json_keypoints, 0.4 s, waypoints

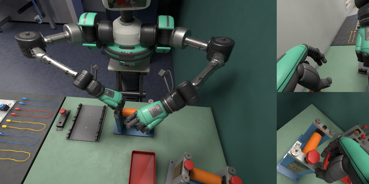R 401 -24 259, 0 -1 -100, 0 100 -1, 18, tips 15 24 124, 15 71 125, 6 44 74, -10 40 66, -21 39 60. L 524 80 354, -5 -41 -91, -59 75 -30, 38, tips 15 -20 125, 24 -73 125, 6 -74 125, -10 -40 66, -22 -39 60. Base. Camera 775 98 849, -62 -3 -78, -6 100 1
{"right": {"points": [400.1, -22.8, 379.4, 400.6, -43.1, 259.5, 400.5, -4.8, 259.2], "thumb": [14.8, 23.9, 124.1], "index": [15.1, 70.7, 125.0], "middle": [6.5, 43.7, 74.0], "ring": [-9.9, 40.3, 66.0], "little": [-21.2, 38.5, 59.6]}, "left": {"points": [529.8, 128.7, 463.7, 506.4, 101.8, 345.4, 540.6, 58.1, 362.9], "thumb": [15.4, -20.0, 124.5], "index": [23.6, -72.8, 125.3], "middle": [6.3, -73.5, 124.8], "ring": [-9.8, -40.3, 65.7], "little": [-21.5, -39.4, 59.6]}, "base": [0.0, 0.0, 0.000]}

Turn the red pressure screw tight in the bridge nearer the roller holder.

{"right": {"points": [397.4, -9.1, 379.3, 398.2, -27.6, 259.5, 397.6, 7.0, 259.1], "thumb": [15.4, 27.7, 123.8], "index": [15.7, 67.4, 124.9], "middle": [6.4, 43.8, 74.3], "ring": [-10.0, 40.3, 66.1], "little": [-20.9, 38.5, 59.7]}, "left": {"points": [531.0, 128.8, 463.2, 507.0, 101.8, 345.1, 541.0, 57.8, 362.7], "thumb": [15.5, -20.0, 124.5], "index": [23.7, -73.5, 125.3], "ring": [-9.8, -40.4, 65.8], "little": [-21.4, -39.2, 59.6]}, "base": [0.0, 0.1, 0.000]}
